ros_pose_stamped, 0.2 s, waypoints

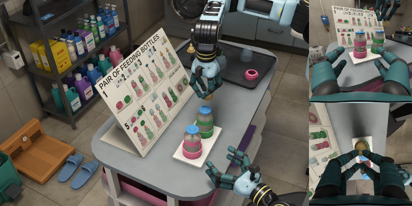R 428 -169 180, -1 -1 -100, -69 72 0, 6, tips 19 -11 131, 19 11 130, -19 4 131, -19 -8 131. L 437 45 78, 46 -89 1, -89 -46 0, 72, tips 19 44 131, 19 -44 131, -19 -44 131, -19 44 131. Base. Camera 680 620 832, -8 -76 -64, -98 16 -7
right_pose: {position: {x: 0.4275, y: -0.1687, z: 0.1801}, orientation: {x: 0.374, y: -0.927, z: 0.001, w: 0.006}}
right_gripper: {position: 0.0057}
right_thumb: {thumb_x: 0.0186, thumb_y: -0.0109, thumb_z: 0.1307}
right_index: {index_x: 0.0186, index_y: 0.0110, index_z: 0.1301}
right_middle: {middle_x: -0.0186, middle_y: 0.0040, middle_z: 0.1308}
right_ring: {ring_x: -0.0186, ring_y: -0.0076, ring_z: 0.1305}
left_pose: {position: {x: 0.4369, y: 0.0446, z: 0.0784}, orientation: {x: 0.603, y: -0.366, z: 0.606, w: 0.368}}
left_gripper: {position: 0.0720}
left_thumb: {thumb_x: 0.0186, thumb_y: 0.0442, thumb_z: 0.1312}
left_index: {index_x: 0.0186, index_y: -0.0439, index_z: 0.1314}
left_middle: {middle_x: -0.0186, middle_y: -0.0439, middle_z: 0.1314}
left_ring: {ring_x: -0.0186, ring_y: 0.0439, ring_z: 0.1314}
base: {forward: 0.0000, left: 0.0000, turn_left: 0.000}

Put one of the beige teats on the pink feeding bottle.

right_pose: {position: {x: 0.4732, y: -0.1022, z: 0.1798}, orientation: {x: 0.374, y: -0.927, z: -0.001, w: -0.001}}
right_gripper: {position: 0.0000}
right_thumb: {thumb_x: 0.0187, thumb_y: -0.0071, thumb_z: 0.1286}
right_index: {index_x: 0.0186, index_y: 0.0027, index_z: 0.1267}
right_middle: {middle_x: -0.0186, middle_y: -0.0057, middle_z: 0.1258}
right_ring: {ring_x: -0.0186, ring_y: 0.0014, ring_z: 0.1264}
left_pose: {position: {x: 0.4368, y: 0.0448, z: 0.0785}, orientation: {x: 0.603, y: -0.367, z: 0.605, w: 0.368}}
left_gripper: {position: 0.0725}
left_thumb: {thumb_x: 0.0186, thumb_y: 0.0449, thumb_z: 0.1307}
left_index: {index_x: 0.0186, index_y: -0.0442, index_z: 0.1314}
left_middle: {middle_x: -0.0186, middle_y: -0.0442, middle_z: 0.1314}
left_ring: {ring_x: -0.0186, ring_y: 0.0443, ring_z: 0.1313}
